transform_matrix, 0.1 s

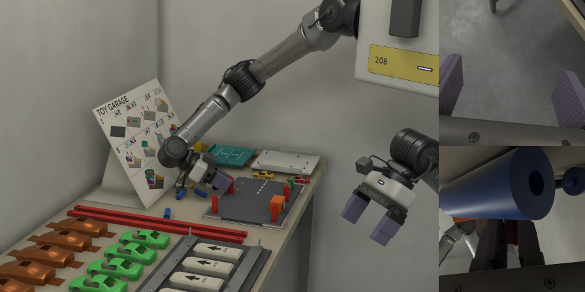R 292 -401 44, -62 61 -49, -70 -71 0, 14. L 466 198 181, 54 -19 -82, -34 -94 0, 94. Base. Camera 1451 893 724, -62 -72 -31, -76 65 2
right matrix: 0.349 -0.700 -0.622 0.292 -0.339 -0.714 0.613 -0.401 -0.874 -0.003 -0.487 0.044; gripper: 0.014
left matrix: 0.771 -0.339 0.539 0.466 -0.279 -0.941 -0.191 0.198 0.572 -0.003 -0.820 0.181; gripper: 0.094
base: 0.000 0.000 0.000

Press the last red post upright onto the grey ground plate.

right matrix: 0.349 -0.700 -0.622 0.291 -0.340 -0.714 0.612 -0.400 -0.873 -0.002 -0.487 0.038; gripper: 0.000
left matrix: 0.771 -0.339 0.539 0.466 -0.280 -0.941 -0.191 0.198 0.572 -0.004 -0.820 0.181
